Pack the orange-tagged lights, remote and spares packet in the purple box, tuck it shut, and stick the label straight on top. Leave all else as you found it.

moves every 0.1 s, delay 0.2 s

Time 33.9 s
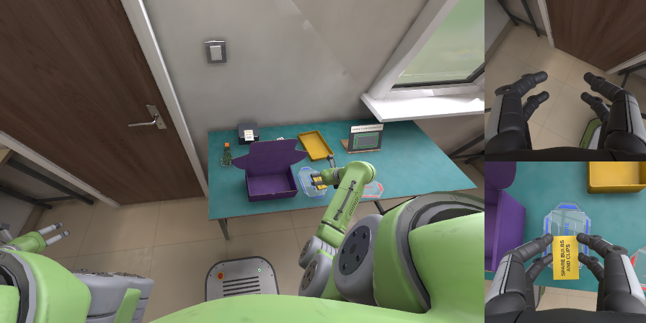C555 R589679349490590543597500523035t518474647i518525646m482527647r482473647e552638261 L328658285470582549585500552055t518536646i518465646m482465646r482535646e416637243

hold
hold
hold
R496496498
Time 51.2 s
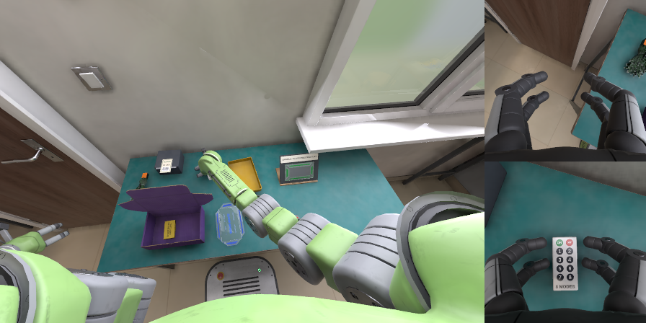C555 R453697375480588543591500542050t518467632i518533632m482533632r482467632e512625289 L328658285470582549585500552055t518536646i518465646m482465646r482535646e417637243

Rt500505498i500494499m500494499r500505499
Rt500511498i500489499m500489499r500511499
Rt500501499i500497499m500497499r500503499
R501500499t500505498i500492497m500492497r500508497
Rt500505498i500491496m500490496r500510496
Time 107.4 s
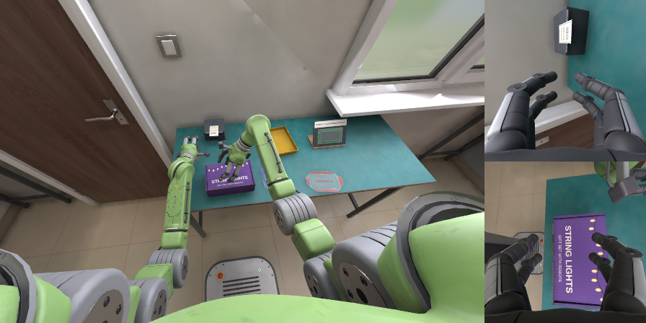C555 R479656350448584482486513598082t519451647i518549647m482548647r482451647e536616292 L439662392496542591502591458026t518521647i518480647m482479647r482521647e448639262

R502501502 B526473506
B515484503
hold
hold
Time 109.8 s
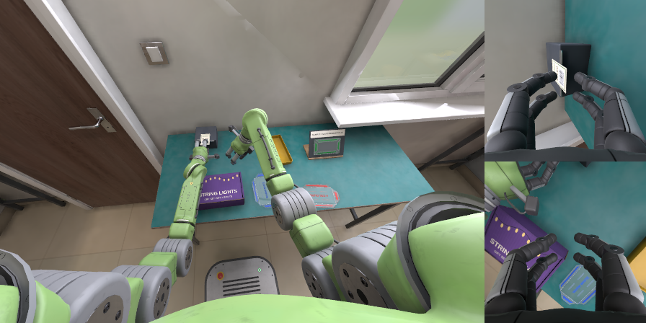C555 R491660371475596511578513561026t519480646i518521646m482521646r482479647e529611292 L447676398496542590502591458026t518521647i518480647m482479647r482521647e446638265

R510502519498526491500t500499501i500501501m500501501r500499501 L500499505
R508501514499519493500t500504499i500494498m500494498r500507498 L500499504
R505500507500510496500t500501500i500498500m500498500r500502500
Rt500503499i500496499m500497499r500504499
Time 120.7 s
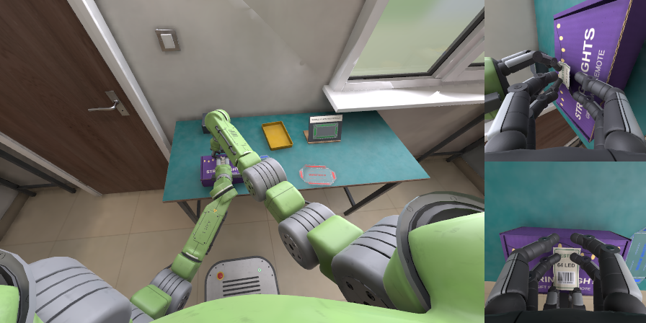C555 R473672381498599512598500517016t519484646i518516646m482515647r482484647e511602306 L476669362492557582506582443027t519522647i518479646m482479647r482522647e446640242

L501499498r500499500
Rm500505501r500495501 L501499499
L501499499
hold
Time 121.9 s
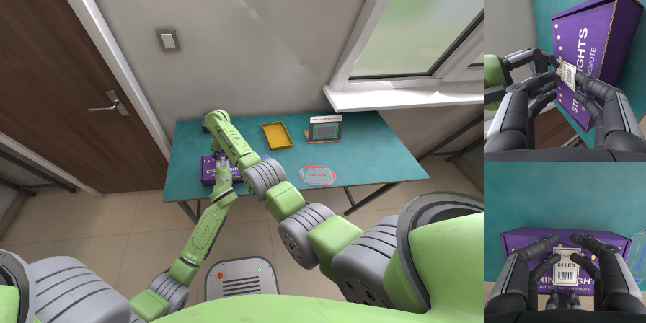C555 R473672381498599512598500517016t519484646i518516646m482515646r482484646e512602306 L476667356492557581506582443028t519522647i518478647m482478647r482522647e445640238

R501503497 L465493497493500499500
R501499494m500506502 L454493502492500499500
R502495489 L450493503491500499500
R503496482r500497501 L449489507490499499500
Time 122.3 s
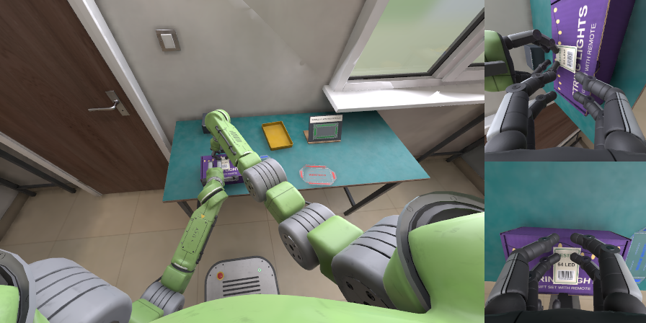C555 R473672380498599512598500517016t519484646i518516646m482518648r482482648e512602305 L463664354493564577507577436028t519522647i518478647m482478647r482522647e444639234

R504500479m500498499r500502499 L450485511489499499500
R503505485m500496498r500504498 L451483513489500500500
R502508495m500496498r500504498 L453482515489500500500
R500506500m500497499 L459485514490499499500
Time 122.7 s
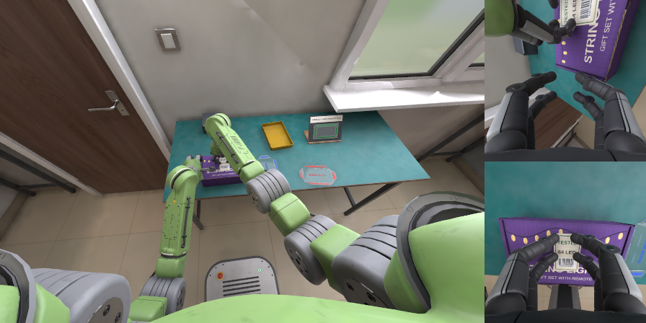C555 R474672373498599512598500518016t519484646i518516646m482519648r482481648e514606299 L442659359494575566508566425028t519522647i518478647m482478647r482522647e445637244

R501505499r500502499 L467488511492499499500
R501503499r500502500 L481493506
R502501497m500498500
R502497493
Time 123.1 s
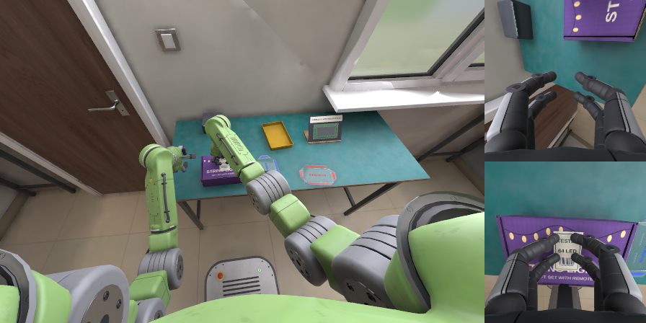C555 R474673373498599512598500518016t519484647i518516646m482517646r482483646e514606299 L428654363495582557509557419028t519522647i518478647m482478647r482522647e442633257

R503494488
R503495484
R503501481e505510487
R502506487m500501500r500499500e503509492
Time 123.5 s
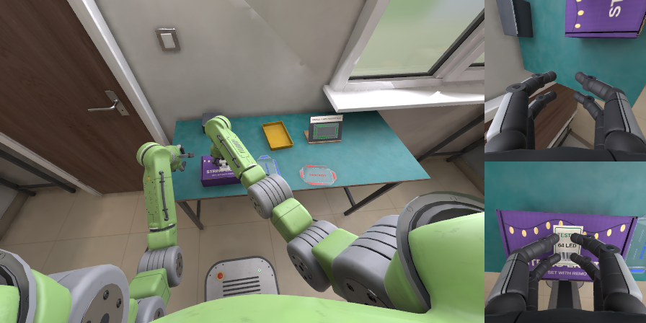C555 R475671369498599512598500517016t519484647i518516646m482515646r482485647e516608295 L428654363494582557509557419028t519522647i518478647m482478647r482522647e442633257

R501508495e500505499
Re499501502
R501504500
hold
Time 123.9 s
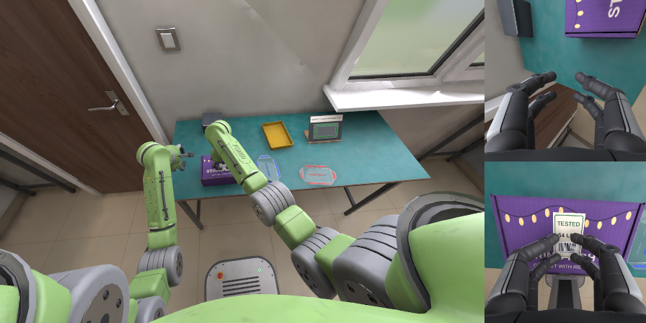C555 R475672366498599512598500517016t519484647i518516646m482516646r482485646e517610293 L428653364494582557509558419028t519522647i518478647m482478647r482522647e442633258

Rm500500501
R501503499t500497500i500503500m500504501r500495501
R501499499t500491500i500509500m500511501r500488501
R501493499t500488500i500512500m500517501r500483501
R504484500501500501500t500491500m500517500r500483500
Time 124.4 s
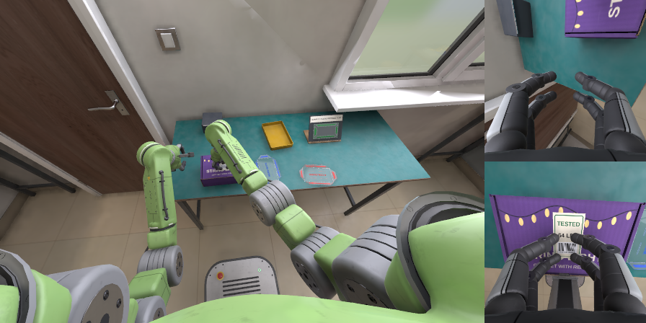C555 R475672366498599512598500518022t519481647i518519646m482518646r482482646e517610293 L428654364494582557509558419028t519522647i518478647m482478647r482522647e442633257

R509478500503498501500i500505500m500506500r500494500
R521479500506495502500m500499500r500501500
R533482499509492503500m500496500r500504500
R542483500512491504500
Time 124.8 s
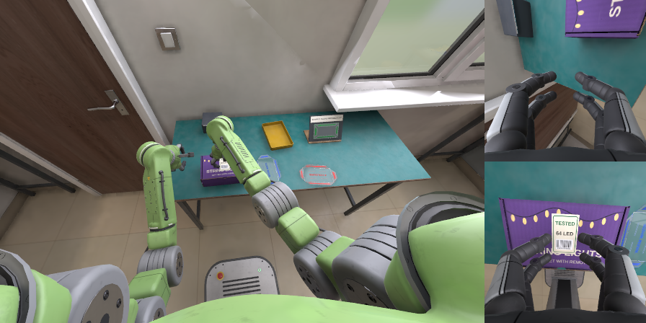C555 R479665366496599516598501521040t519472647i518528646m482531647r482469647e520610289 L428654363494582557509558419028t519522647i518478647m482478647r482522647e443633257

R545483501513490504500
R545484502513490504500
R543486502513490504500
R535488501511492503500
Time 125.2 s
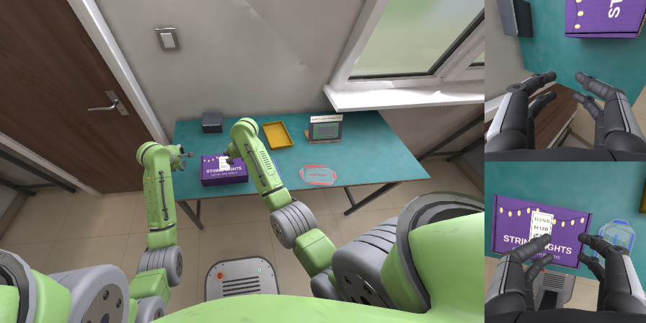C555 R497657367486593533594501535040t519472647i518528646m482528647r482471647e532617277 L428653363494582557509558419028t519522647i518478647m482478647r482522647e442633257

R525491500508494502500
R513495500504497501500
Re500505502
hold
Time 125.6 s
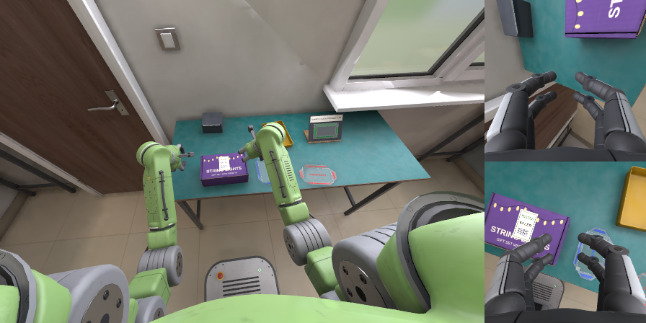C555 R508653368479588542590500544040t519472647i518528646m482528647r482471647e538620269 L428653364494582557509558419028t519522647i518478647m482478647r482522647e442633258

hold
hold
hold
hold
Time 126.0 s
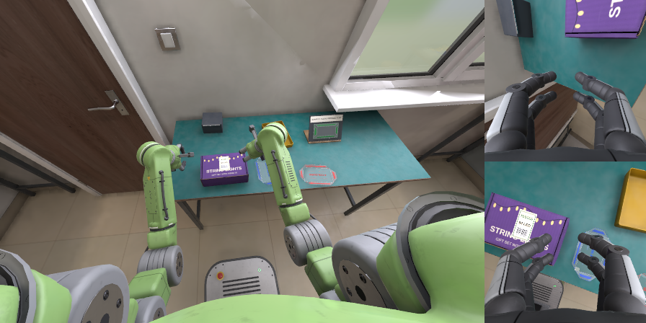C555 R508653368480588542590500544040t519472647i518528646m482528647r482471647e538620269 L428654363494582557509558419028t519522647i518478647m482478647r482522647e442633257

hold
R500500499
hold
hold
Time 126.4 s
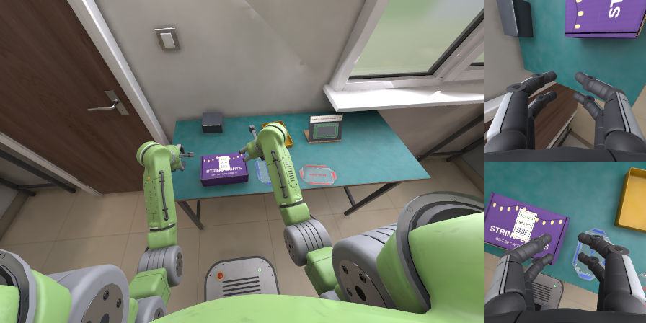C555 R508654368480588542590500544040t519472647i518528646m482528647r482471647e538620270 L428654363494582557509558419028t519522647i518478647m482478647r482522647e442633257

hold
hold
hold
hold
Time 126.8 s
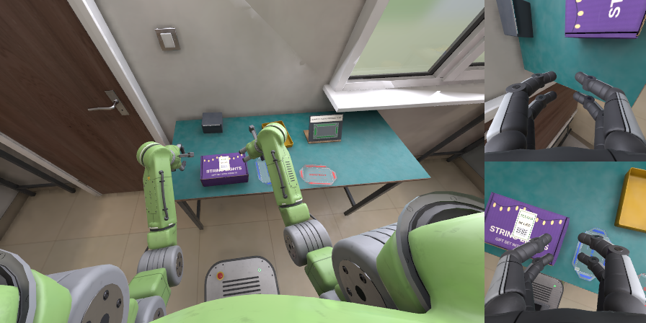C555 R508654368480588542590500544040t519472647i518528646m482528647r482471647e538620269 L428654363494582557509558419028t519522647i518478647m482478647r482522647e442633257

done
